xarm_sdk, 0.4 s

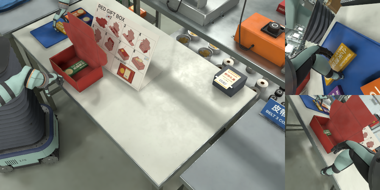R 410 -311 931, 0 0 -100, 64 77 0, 63, tips 12 1 105, 18 76 106, 4 77 105. L 438 290 817, 12 -17 -98, 81 58 0, 62, tips 13 -2 105, 18 -77 105, 3 -76 105. Base. Camera 636 -1170 1870, 13 61 -78, 98 -22 -1
right.set_servo_cartesian([410.3, -311.5, 931.5, -180.0, -0.3, 140.2])
right.set_gripper_position(667)
right.move_thumb(12.3, 0.9, 104.6)
right.move_index(18.3, 76.5, 105.8)
right.move_middle(3.8, 77.0, 105.5)
left.set_servo_cartesian([438.5, 289.7, 817.0, 179.9, 11.9, 125.5])
left.set_gripper_position(651)
left.move_thumb(13.0, -2.1, 104.7)
left.move_index(17.6, -76.7, 105.4)
left.move_middle(3.5, -76.2, 105.3)
base.move(0.0, 0.0, 0.0)

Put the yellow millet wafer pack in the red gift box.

right.set_gripper_position(666)
right.move_thumb(12.4, 1.0, 104.6)
right.move_index(18.3, 76.5, 105.7)
right.move_middle(4.3, 76.4, 105.5)
left.set_servo_cartesian([438.6, 289.9, 816.6, 179.8, 11.9, 125.5])
left.set_gripper_position(505)
left.move_thumb(13.0, -7.9, 104.7)
left.move_index(17.5, -70.4, 105.3)
left.move_middle(3.5, -67.7, 105.3)
base.move(0.0, 0.2, 0.0)
